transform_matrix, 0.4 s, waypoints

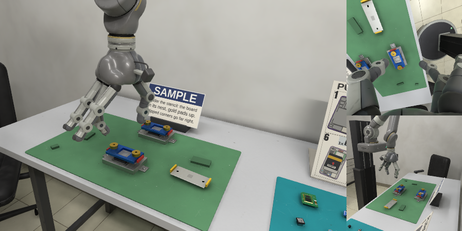R 443 -181 993, 0 0 -100, -97 24 0, 80, tips 0 -53 176, 30 124 157, 0 50 178, -30 122 159. Camera 59 -571 1254, 77 49 -41, 56 -83 6
matrix: -0.243 -0.970 0.001 0.443 -0.970 0.243 0.003 -0.181 -0.003 0.000 -1.000 0.993; gripper: 0.080; thumb: 0.000 -0.053 0.176; index: 0.030 0.124 0.157; middle: 0.000 0.050 0.178; ring: -0.030 0.122 0.159

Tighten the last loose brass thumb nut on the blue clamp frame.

done
